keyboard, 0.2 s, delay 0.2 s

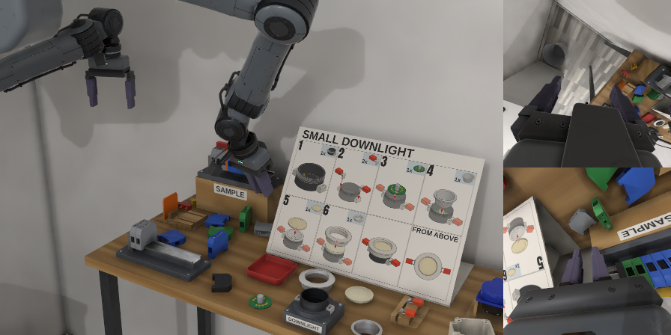R 27 590 1398, 33 89 31, -68 0 73, 20. L -367 439 1623, 0 100 0, 98 0 -20, 94. Base. Camera 707, 0 36 93, 100 0 0

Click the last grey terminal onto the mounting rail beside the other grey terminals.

R> a1 f19
